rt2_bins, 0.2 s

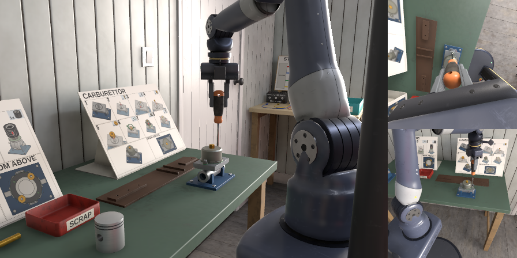R 462 -195 239, 2 -3 -100, -78 -63 0, 31. Base. Camera -160 664 382, 63 -75 -21, -77 -64 0

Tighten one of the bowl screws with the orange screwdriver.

0 129 128 128 128 128 40 204 128 128 128
